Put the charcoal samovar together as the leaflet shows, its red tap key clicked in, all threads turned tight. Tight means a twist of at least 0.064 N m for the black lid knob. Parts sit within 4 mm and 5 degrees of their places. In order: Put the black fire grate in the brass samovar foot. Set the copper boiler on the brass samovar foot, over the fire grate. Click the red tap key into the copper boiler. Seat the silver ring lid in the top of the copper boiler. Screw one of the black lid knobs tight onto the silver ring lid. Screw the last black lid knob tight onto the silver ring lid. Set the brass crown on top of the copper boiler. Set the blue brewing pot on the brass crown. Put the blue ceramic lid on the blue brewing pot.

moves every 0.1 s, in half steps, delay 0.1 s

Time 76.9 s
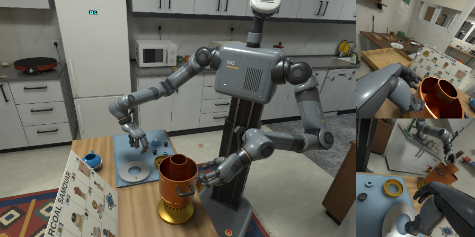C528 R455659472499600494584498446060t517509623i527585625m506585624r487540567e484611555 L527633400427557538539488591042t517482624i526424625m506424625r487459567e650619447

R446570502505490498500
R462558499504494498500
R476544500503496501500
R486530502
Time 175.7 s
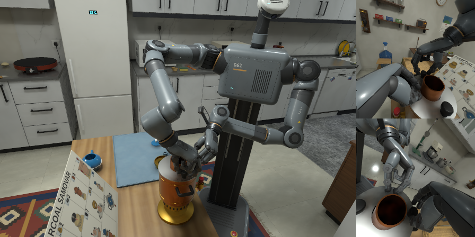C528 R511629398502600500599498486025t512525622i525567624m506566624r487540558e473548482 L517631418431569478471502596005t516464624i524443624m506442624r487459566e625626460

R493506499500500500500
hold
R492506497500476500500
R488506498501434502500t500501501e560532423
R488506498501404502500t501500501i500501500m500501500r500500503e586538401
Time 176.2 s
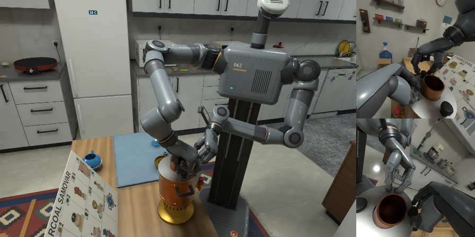C528 R511629398501600500600499493025t513525622i525567624m506566624r487540558e473549481 L517631418431569478471502596005t516464624i524443624m506442625r487459566e625626460

R493504499501394502500t502499501i500502500m500502500r500499505e599540398 Lm500487506
R496506500503414501500t504503501i500497501m500497501r500500509 Le526502495
R495504502503454501500t503504501m500497501 Lm500487506
R493502503500484500500t502505500m500496500r500501504
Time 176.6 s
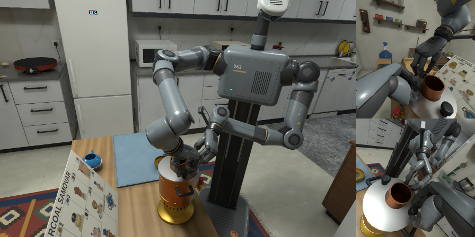C528 R510629398501600500582500557025t515525623i525567624m506567624r487539563e485554467 L517631418431569478471502596005t516464624i524443624m506442624r487459566e625627459

R493508503500494500500t501505500i500496500m500497500 Lm500486507
R494506501500496500500t501511497i499493498m500495498r500500499
Rt503524491i499487495m500489495r500500497
R496504500500498500500t504533486i499483493m500484493
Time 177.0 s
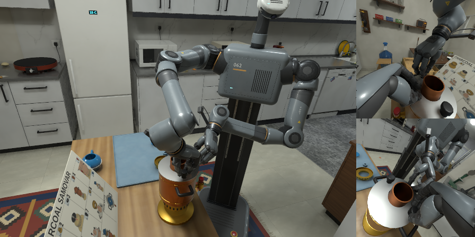C528 R510629398501600500577500564018t516529624i525563625m506564625r487540567e487554466 L517631418431569478471502596005t516464624i524443624m506442625r487459566e625626460

R496504500500500500500t503527489i499486495m500487494r500500497
R496504500500522500500t502519494i499490497m500490496r500500497
R496506500500558500500t502517494i499491497m500491496r500500497
R497506499499580498500r500500497
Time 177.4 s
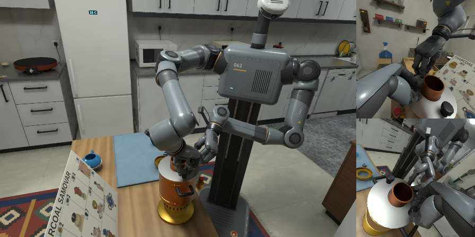C528 R510629398500600500580500560014t516531623i525562624m506563624r487540563e486554467 L517631418431569478471502596005t516464624i524443624m506443625r487459566e625626460

R497506499499586498500t505516495i499492498r500500497e472484532
R499506498499578498500t508517495i500494498 Lm500486506
R500506496499560498500r500501497
R498508495499538498500
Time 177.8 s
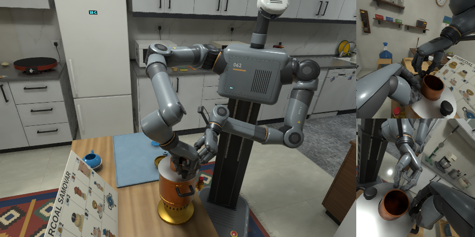C528 R510629399500600500599500512014t511531623i525559624m506564624r487540560e475550478 L517631418431569478471502596006t516464624i524443624m506441625r487459566e626626459

R496506495499520498500t508518494i500498499e514492483
Rt504509498i500499500m500495498 Lm500489505
Rt498500500i500501500m500499500r500499501
R494506496500498500500t497498500i500501500m500501500
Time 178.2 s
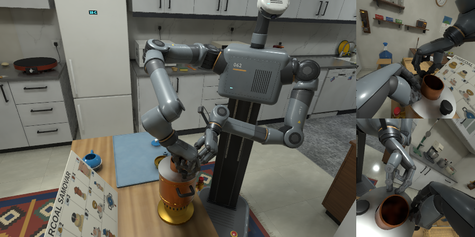C528 R511629399501600500599499487013t516531623i525558623m506564624r487541557e472547482 L517631418431569478471502596006t516464624i524443624m506441625r487459566e626626459

Rt498498500i500502500m500501500 Lm500490505
Rt499498499i500503500m500502499
R494508496500498500500t499498500i500503501m500503500
Rt501496500i501508501m500504500r500500503 Lm500490505
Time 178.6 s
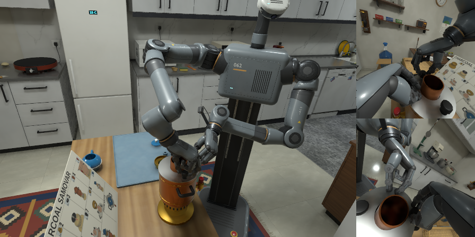C528 R511629399501600500599499487018t514527623i525560623m506565624r487540558e472547482 L517631418431569478471502596006t516464624i524443624m506441625r487459566e626626459

Rt502496501r500500505 Lm500490505
Rt503498500i501506500r500499506
Rt502500500r500500505 Lm500490505
R493506499r500500504
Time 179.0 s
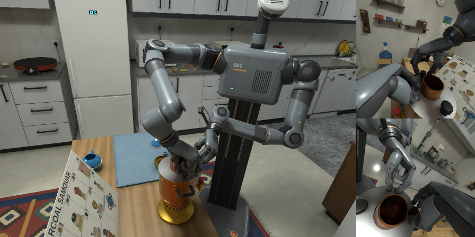C528 R512629398501600499599499488028t515524623i525568624m506569624r487540563e473547482 L517631418431569478471502596005t516464624i524443624m506442625r487459566e626626459

hold
R493506499
R491506500 Lm500490506
hold
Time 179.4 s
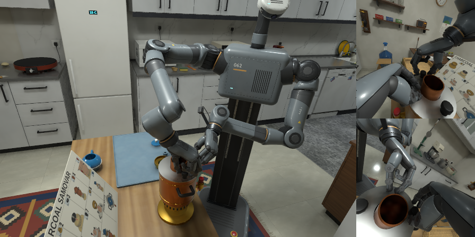C528 R511629399501600499599499488028t516524623i526569624m506569624r487540566e473547482 L517631418431569478471502596005t516464624i524443624m506442624r487459566e626626459

Lm500490506
hold
hold
R495504498502486499500 L495514498t500505500i501494500m500483505
R494504496502474499500 L496482495507502495500t500511500i501489500m500476504e514492481
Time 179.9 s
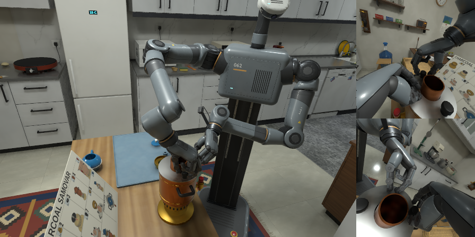C528 R511629399501600499599499488028t516524623i526569624m506569624r487540567e472548482 L517631418431569478471502596005t516464624i524443624m506443624r487459566e626626459

R496506495501470497500 L498446481503510497500t500516500i501484500m500469501e528474444
R497502497499472498500t500502500i500499500m500498500 L506422469499524498500t500518500i502483500m500481497e542464427
R501502502500484500500t500504500i500497500m500496500 L518436455499536498500t500518500i502482500m500491496e565466434
R502500505i500501500 L523460447501544497500m500500498e583466444
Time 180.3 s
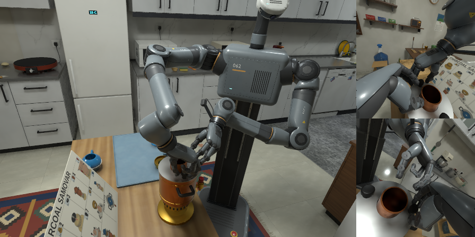C528 R510630397502600500600498510026t516525623i525568624m506568624r487540567e475551477 L518620413432572488483501598046t516481624i526425625m506414626r487459566e626621451

Rt500501500i500502500m500499500 L521472438498548496500i501488500m500501499e587460445
Rt501511497i500496499m500495498r500500499 L518482431498550496500i502482501e585452445
Rt503526490i499487496m500488495r500500497 L518488427498548496500i503473502e579444446
Rt505539481i498480493m500483492 L515494435498548496500i503473501e566434447
